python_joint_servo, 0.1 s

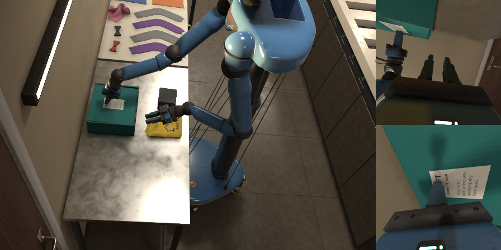R joints -22 40 40 -7 -63 -66, 672 0 117, 31 0 -95, -95 -1 -31, 0. L joints -33 -29 112 -68 -43 79, 429 159 189, 93 16 -34, -17 99 0, 26. Torso joints 813. Base. Camera 399 1313 1653, -10 -61 -79, -99 -1 13
right.servo_j([-0.389, 0.693, 0.700, -0.126, -1.105, -1.156])
right.gripper.move(0.000)
left.servo_j([-0.573, -0.498, 1.947, -1.194, -0.754, 1.377])
left.gripper.move(0.026)
torso.move(0.813)
base.move(0.000, 0.000, 0.000)

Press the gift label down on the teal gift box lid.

right.servo_j([-0.389, 0.689, 0.710, -0.123, -1.114, -1.158])
left.servo_j([-0.572, -0.498, 1.947, -1.192, -0.753, 1.373])
